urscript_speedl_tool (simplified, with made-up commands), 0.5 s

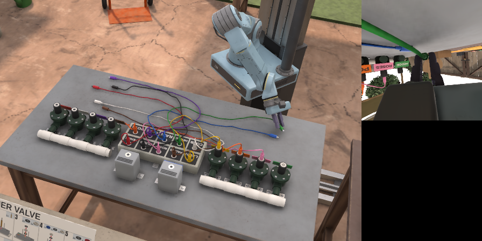R 457 1230 1260, 31 69 -65, 88 6 48, 13. Base. Camera 1268, 2 69 72, 100 -3 0

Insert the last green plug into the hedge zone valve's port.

speedl(in_tool([-0.102, -0.058, -0.070, -0.03, 0.26, -0.56]), a=5)
rq_move(254)
set_base([0.000, 0.000, 0.000])
